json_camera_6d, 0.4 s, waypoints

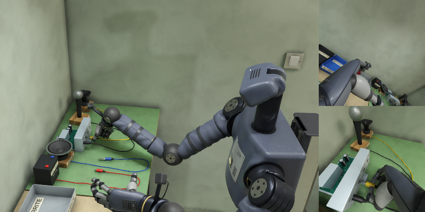R -305 158 1830, -52 80 29, 12 -27 96, 2, tips 18 34 106, 18 58 107, 7 45 63, -10 43 56, -22 41 51. L -129 213 1135, -31 -35 88, 95 -12 29, 96, tips 15 12 123, 21 -106 124, 4 -106 125, -13 -107 122, -28 -104 102. Base. Camera 1128, 5 -85 -52
{"right": {"position": [-0.305, 0.158, 1.830], "rotation": [-0.845, -0.533, -0.046, 0.119, -0.270, 0.955], "gripper": 0.002, "thumb": [0.018, 0.034, 0.106], "index": [0.018, 0.058, 0.107], "middle": [0.007, 0.045, 0.063], "ring": [-0.010, 0.043, 0.056], "little": [-0.022, 0.041, 0.051]}, "left": {"position": [-0.129, 0.213, 1.135], "rotation": [-0.007, -0.930, -0.368, 0.950, -0.121, 0.287], "gripper": 0.096, "thumb": [0.015, 0.012, 0.123], "index": [0.021, -0.106, 0.124], "middle": [0.004, -0.106, 0.125], "ring": [-0.013, -0.107, 0.122], "little": [-0.028, -0.104, 0.102]}, "base": [0.000, 0.000, 0.000]}

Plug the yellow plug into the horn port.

{"right": {"position": [-0.313, 0.156, 1.829], "rotation": [-0.845, -0.533, -0.046, 0.118, -0.270, 0.955], "gripper": 0.000, "thumb": [0.019, 0.049, 0.098], "index": [0.021, 0.044, 0.098], "middle": [0.007, 0.045, 0.065], "ring": [-0.010, 0.043, 0.056], "little": [-0.021, 0.041, 0.051]}, "left": {"position": [-0.129, 0.213, 1.135], "rotation": [-0.007, -0.930, -0.368, 0.950, -0.121, 0.287], "gripper": 0.096, "thumb": [0.015, 0.012, 0.123], "index": [0.021, -0.106, 0.124], "middle": [0.004, -0.106, 0.125], "ring": [-0.013, -0.107, 0.122], "little": [-0.028, -0.104, 0.102]}, "base": [0.000, 0.000, 0.000]}
